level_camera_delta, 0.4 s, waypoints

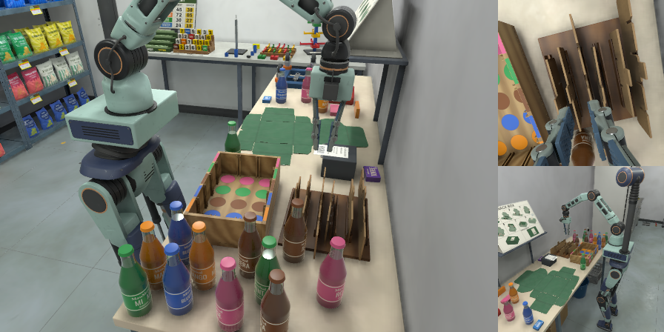R 188 406 793, -1 100 0, 97 1 -23, 22. Base. Camera 655, 0 52 86, 100 0 0

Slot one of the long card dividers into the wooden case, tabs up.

R510582482500502498500 B500500500
